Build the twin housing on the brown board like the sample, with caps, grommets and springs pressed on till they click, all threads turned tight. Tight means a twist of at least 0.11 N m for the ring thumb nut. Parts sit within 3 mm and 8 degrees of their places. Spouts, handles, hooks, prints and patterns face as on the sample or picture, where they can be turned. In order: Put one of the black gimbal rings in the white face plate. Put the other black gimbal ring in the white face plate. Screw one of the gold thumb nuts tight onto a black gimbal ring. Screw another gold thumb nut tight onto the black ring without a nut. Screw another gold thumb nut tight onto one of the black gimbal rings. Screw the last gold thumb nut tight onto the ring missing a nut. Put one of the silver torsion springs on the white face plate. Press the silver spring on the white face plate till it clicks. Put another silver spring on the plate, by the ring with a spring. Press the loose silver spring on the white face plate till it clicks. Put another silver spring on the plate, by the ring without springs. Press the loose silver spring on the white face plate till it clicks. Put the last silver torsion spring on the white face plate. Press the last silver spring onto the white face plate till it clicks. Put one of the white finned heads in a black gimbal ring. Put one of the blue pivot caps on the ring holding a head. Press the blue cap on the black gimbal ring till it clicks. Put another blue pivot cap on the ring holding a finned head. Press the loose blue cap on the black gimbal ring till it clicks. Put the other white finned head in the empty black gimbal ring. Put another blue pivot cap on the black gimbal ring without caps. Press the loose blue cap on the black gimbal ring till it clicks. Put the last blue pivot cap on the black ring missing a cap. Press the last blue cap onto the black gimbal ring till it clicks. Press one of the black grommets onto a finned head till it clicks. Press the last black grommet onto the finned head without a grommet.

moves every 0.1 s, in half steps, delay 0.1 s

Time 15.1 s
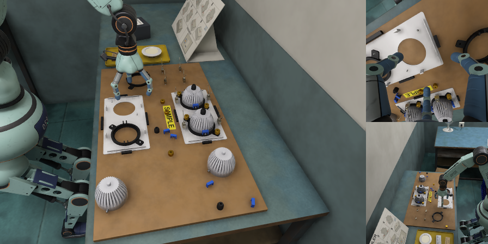C544 R458643443500600499569501573108t500438647i554531647m446531646e398518433

R502500617501512498500
R500506609502512501500
R500518597502512501500
R501526567
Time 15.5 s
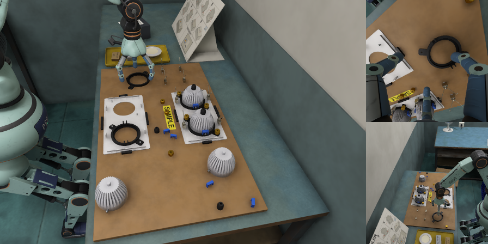C544 R457643472500600499576501564108t500438647i554531647m446531646e402522444

R501532529503502499500
R500526507
R501512498
hold
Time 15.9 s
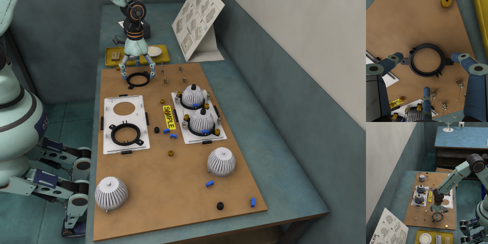C544 R457649478500600500578500563108t500438647i554531647m446531646e404525447

hold
hold
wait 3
R498506503
R497512505
